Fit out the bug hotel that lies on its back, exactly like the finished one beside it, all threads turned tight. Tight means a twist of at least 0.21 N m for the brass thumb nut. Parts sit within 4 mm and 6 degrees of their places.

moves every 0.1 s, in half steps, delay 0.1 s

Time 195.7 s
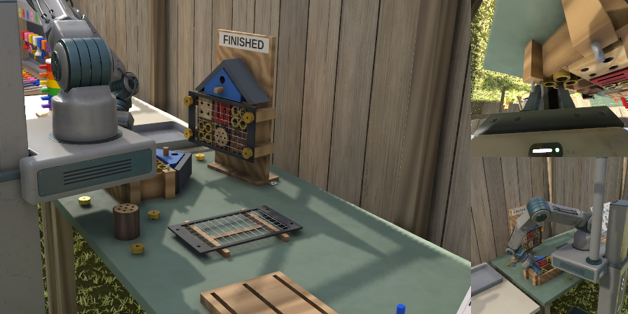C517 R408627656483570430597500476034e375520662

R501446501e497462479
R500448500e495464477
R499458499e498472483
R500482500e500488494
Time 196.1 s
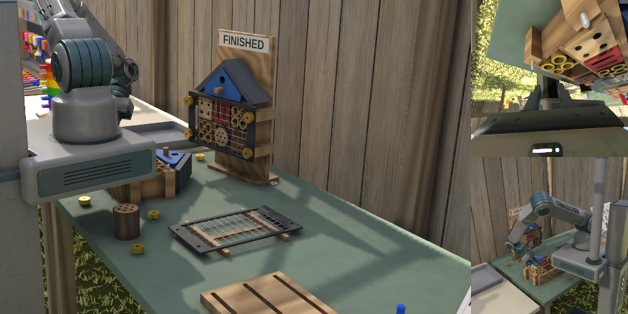C517 R408617656483570430597500476034e375512658

R501502501e500502503
R501508499e501508504
Re501504501
R500500500
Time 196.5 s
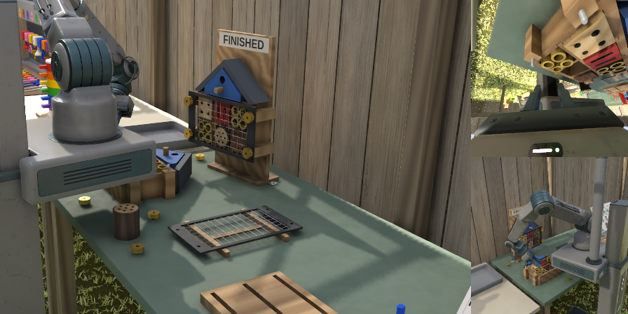C517 R409617656483569430597500476034e375511657

hold
R500500500 B500500499
B500500489
B500500471
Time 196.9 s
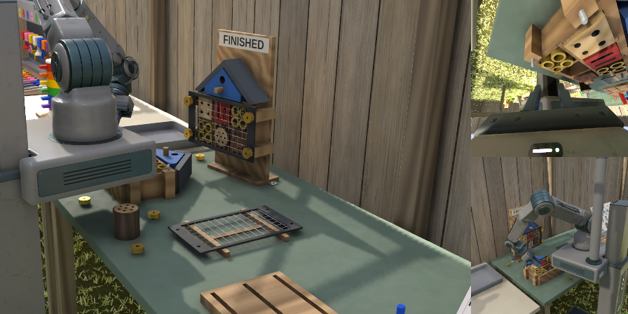C517 R409617656483570430597500476034e375511657

B500500453
R503500500 B500500443
R503500500 B500500446
B500500458
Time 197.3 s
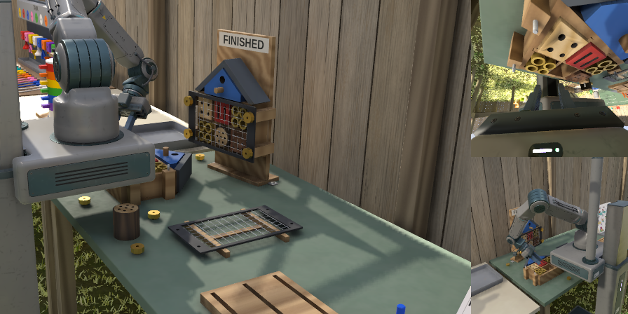C517 R420617655474570433593500463034e385511660

B500500478
B496500493
R497500500 B487500498
B473500494
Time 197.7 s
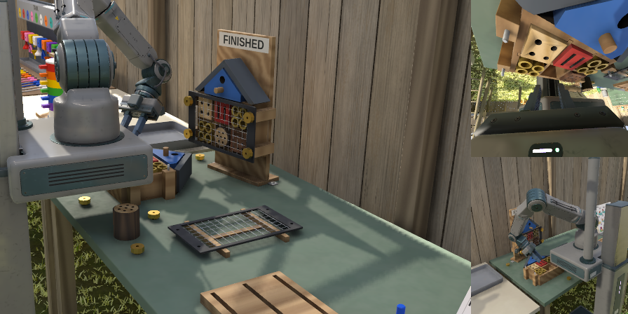C517 R425617654469569435590500457034e392511662

B461500488
R497498497 B450501483
B443501480
B438501479
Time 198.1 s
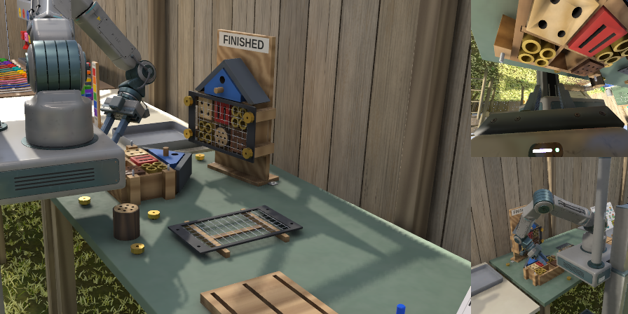C517 R412617644467569436589500454034e381511655

B437501480
B438501480
B443501481
B451501484
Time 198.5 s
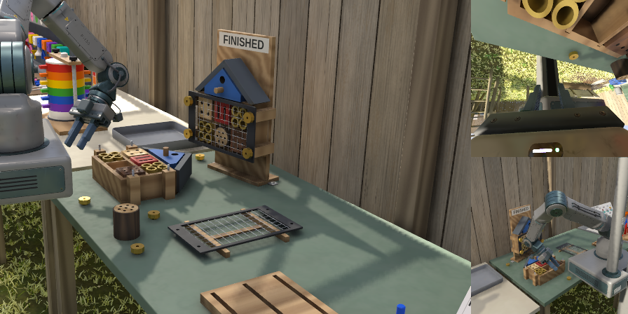C517 R392617631463570438586500449034e362511644

B461501487
B473501492
B486500497
hold
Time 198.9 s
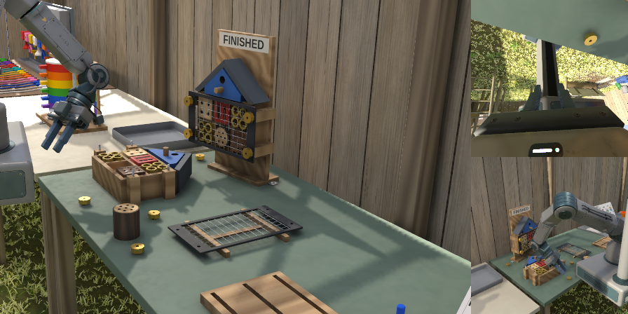C517 R380616625461570440584500446034e350511637

hold
hold
hold
R500498500
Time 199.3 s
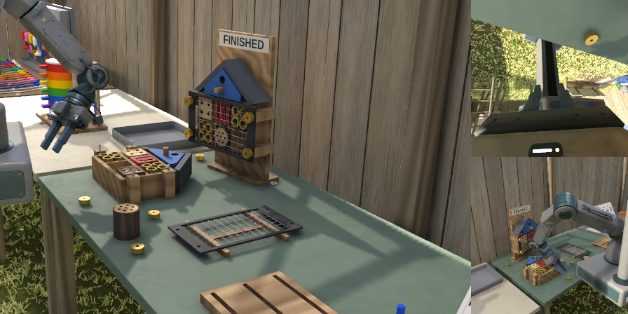C517 R380617625461570439584500446034e349511637

R504490499
R511482498501500499500
R530478492507502496500
R553478484512504492540
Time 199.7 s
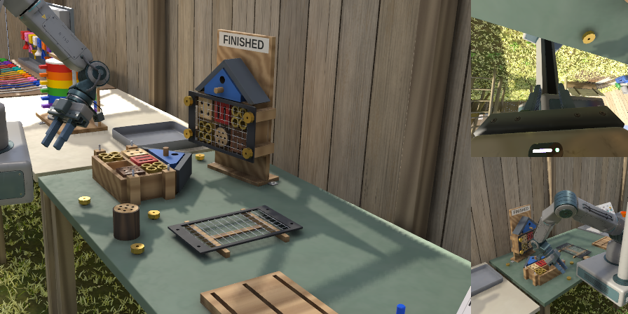C517 R382614624462570440584500446034e349509636

R575484470516508488540e533472489
R587492459519508485532e542474489
R590500451522508486500e547472487
R588504445523508484500e553474484
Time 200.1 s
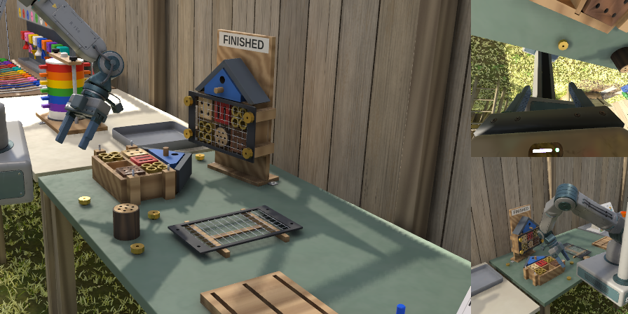C517 R398611618465581452581500441078e356503633

R584508438522508483500e557474483
R580510433521508481500e560474480
R577512430521508481500e566474478
R573512429521510481500e574474471
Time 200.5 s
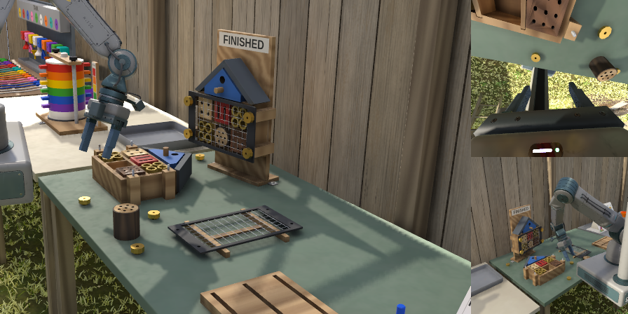C517 R416614604474591468577500436078e369498630

R568514423521510481500e580472463
R562514420519508480500e586470452
R558516415519508480500e592468441
R552518415519508480500e599470427
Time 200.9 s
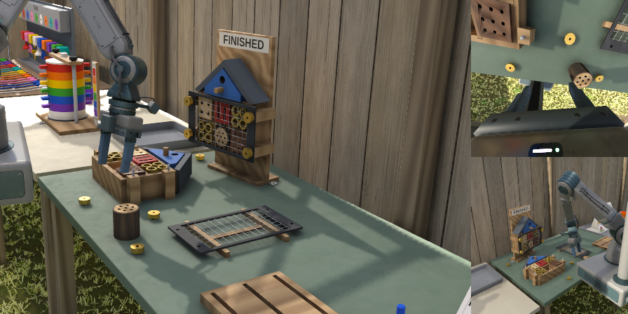C517 R430617588485598485572500431078e386492622

R542522419518508481500e596474418
R532522425515506484500e589480414
R520524439511504488500e576492426
R511526455506504492500
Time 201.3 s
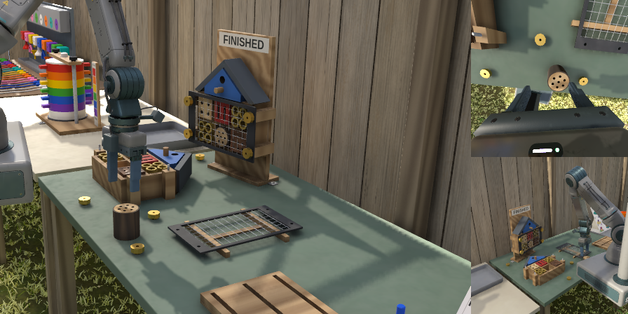C517 R439621571498600498568500427078e407487605

R503524476
R499518490501500499500
hold
hold
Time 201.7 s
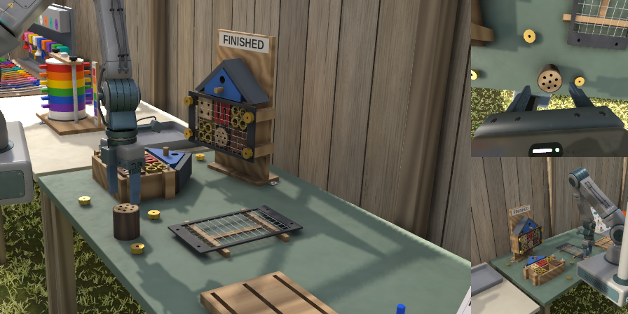C517 R439626566500600500567500426078e416488597

R500500500
hold
hold
hold
R503508503
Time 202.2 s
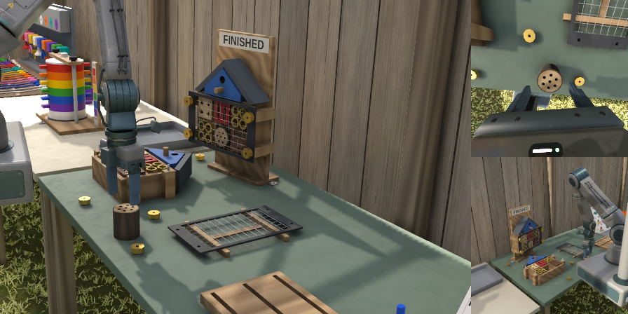C517 R439626566500600500567500426078e417488597

R506516503
R506526503
R503530500
R500526500
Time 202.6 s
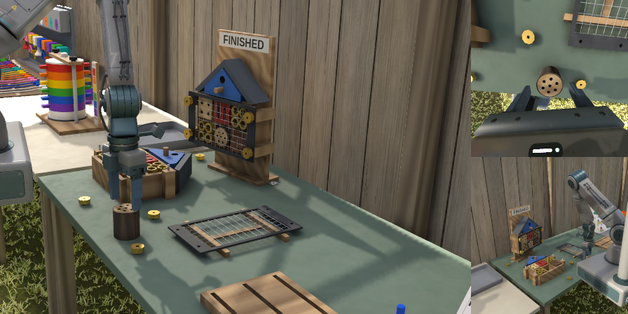C517 R440630567500600500567500426078e419491598

R500516500
R500508500
hold
hold
